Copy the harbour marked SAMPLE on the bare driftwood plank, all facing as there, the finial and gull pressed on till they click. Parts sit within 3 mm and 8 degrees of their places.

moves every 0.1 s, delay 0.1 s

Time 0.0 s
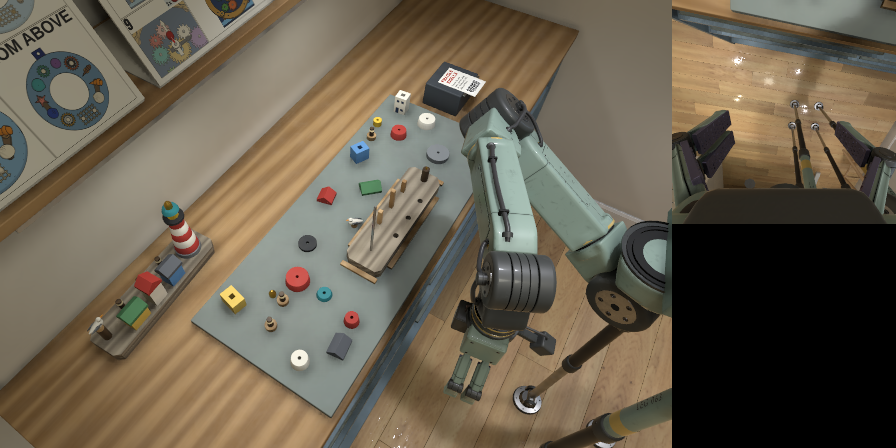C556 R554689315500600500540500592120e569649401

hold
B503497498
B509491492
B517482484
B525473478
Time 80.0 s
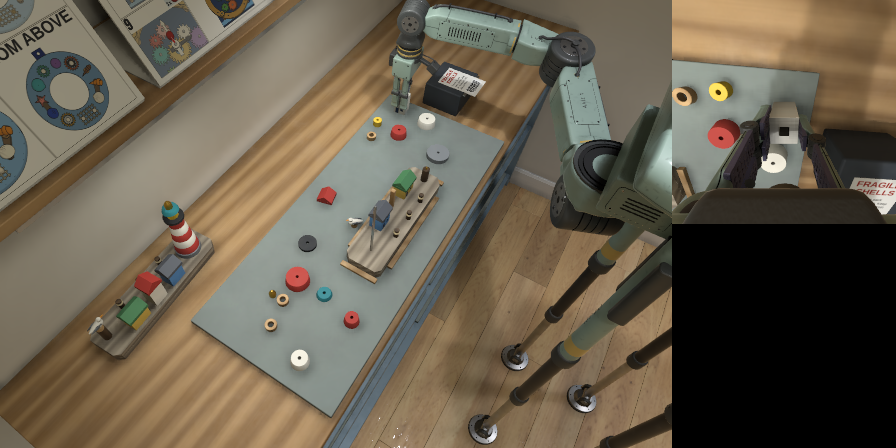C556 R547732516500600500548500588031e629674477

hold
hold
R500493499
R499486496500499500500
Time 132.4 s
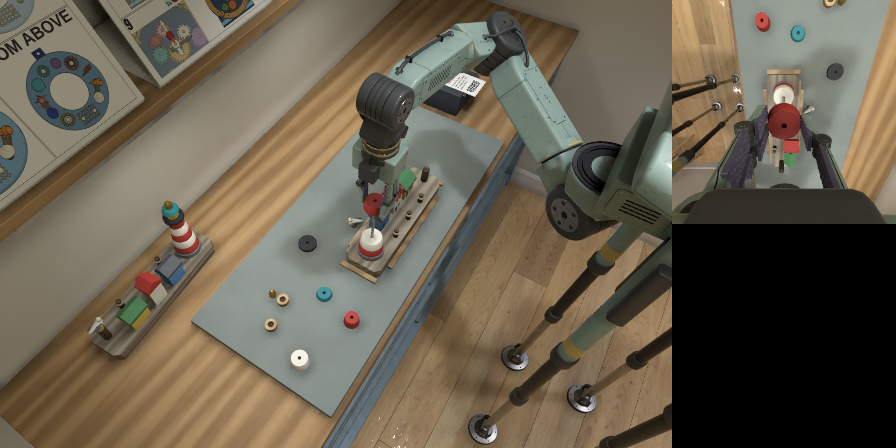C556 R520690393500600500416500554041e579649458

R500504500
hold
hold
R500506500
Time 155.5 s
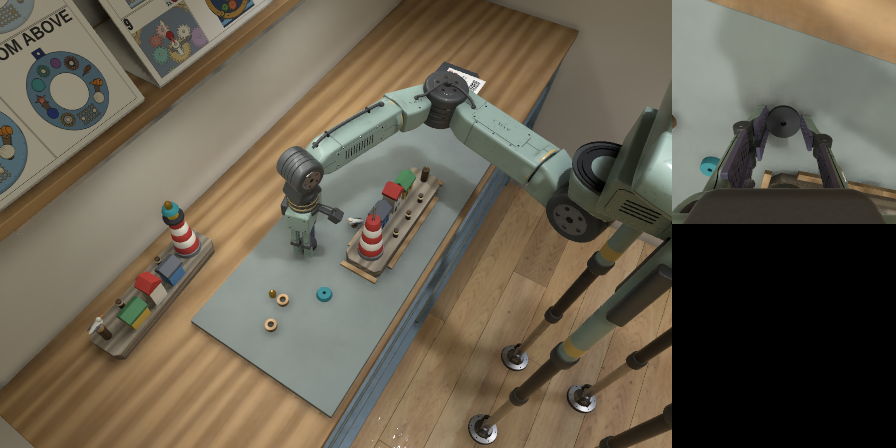C556 R484739401500600500531500595042e558680453

hold
R500494500
R500486500
R501473500
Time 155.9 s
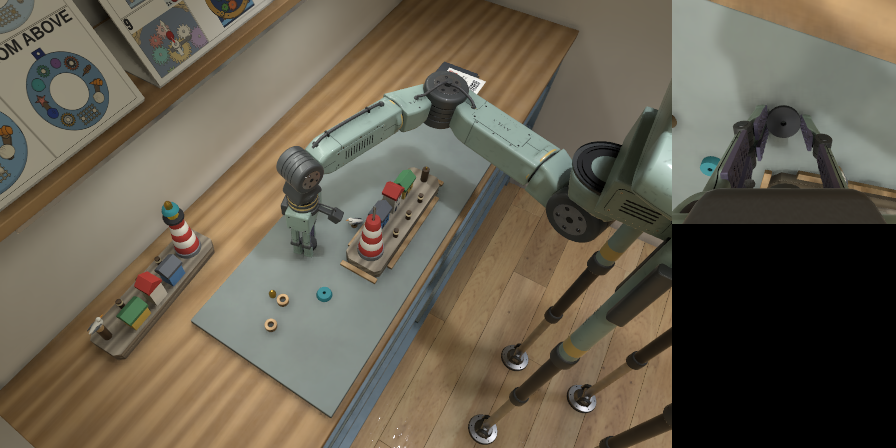C556 R484738401500600500531500595042e558680453

R503463499e502480498
R506455499e504475498
R508452498e506473498
R513452497
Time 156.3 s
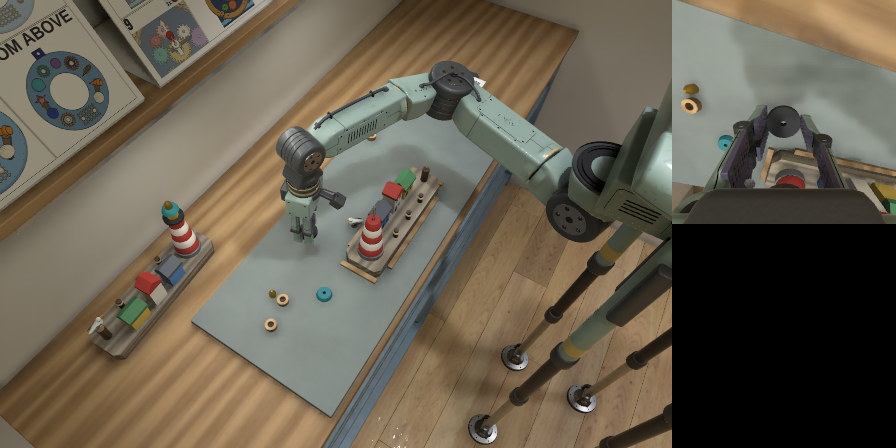C556 R485723401500600500531500595042e559672452

R518454496
R524456495
R529461493e515479504
R535465492e518479506
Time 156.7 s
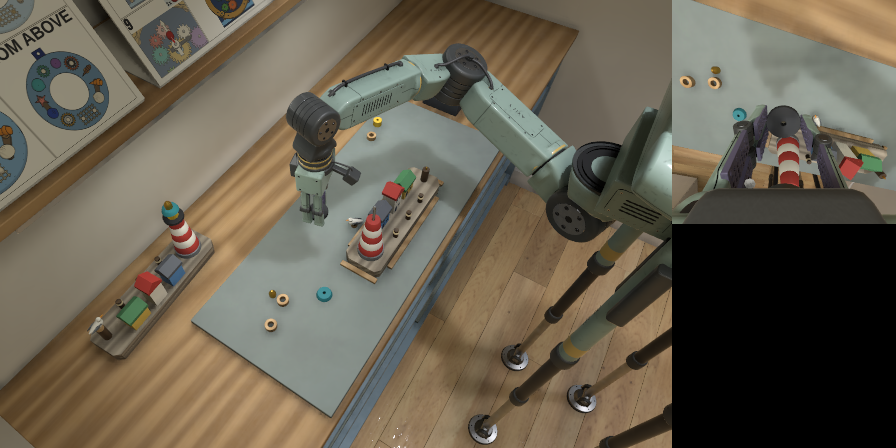C556 R493703399499600500531500595042e563662453

R539470491e519482507
R541474491e519485507
R540478491e518487506
R533488492
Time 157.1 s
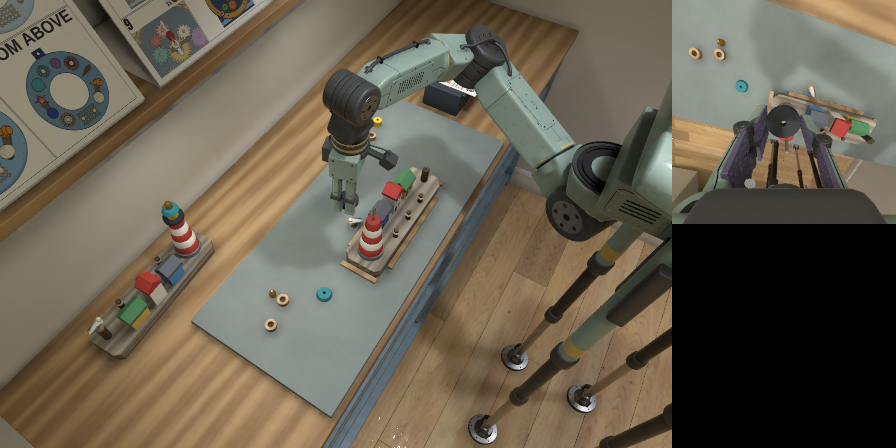C556 R509689396499600500531500595042e572654456

R524498494500500499500
R513507497
R505512499
R501509499
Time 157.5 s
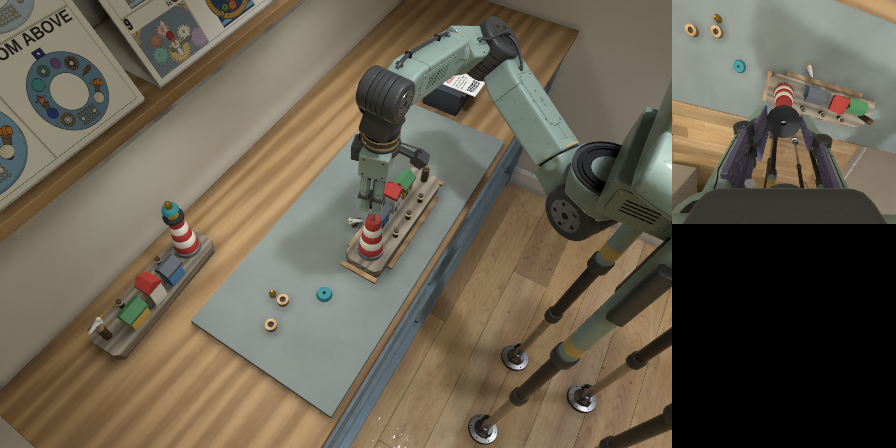C556 R520687393499600501531499595042e576652458

R500503500
hold
R500500500
hold
R500502501
